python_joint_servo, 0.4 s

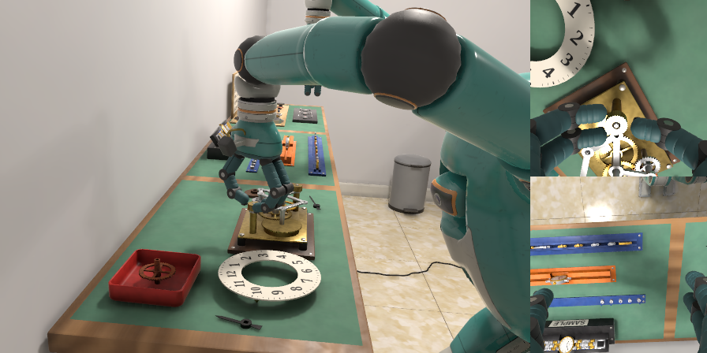R joints 150 98 -89 107 -61 110 134, 416 -338 213, 0 0 -100, 0 100 0, 126, tips 0 -75 146, 12 74 147, -12 74 147. L joints 137 67 -96 102 -68 82 28, 509 151 68, 0 -1 -100, 84 -55 1, 20, tips 0 19 129, 12 -18 131, -12 -18 130. Torso joints 360. Base. Camera 446 903 355, 6 -95 -30, -100 -8 5
right.servo_j([2.624, 1.712, -1.554, 1.869, -1.067, 1.916, 2.341])
right.gripper.move(0.126)
right.move_thumb(0.000, -0.075, 0.146)
right.move_index(0.012, 0.074, 0.147)
right.move_middle(-0.012, 0.074, 0.147)
left.servo_j([2.385, 1.164, -1.667, 1.787, -1.195, 1.436, 0.487])
left.gripper.move(0.020)
left.move_thumb(0.000, 0.019, 0.129)
left.move_index(0.012, -0.018, 0.131)
left.move_middle(-0.012, -0.018, 0.130)
torso.move(0.360)
base.move(0.000, 0.000, 0.000)

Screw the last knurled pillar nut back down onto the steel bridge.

right.servo_j([2.624, 1.712, -1.554, 1.869, -1.067, 1.917, 2.341])
left.servo_j([2.464, 1.158, -1.774, 1.786, -1.154, 1.387, 1.400])
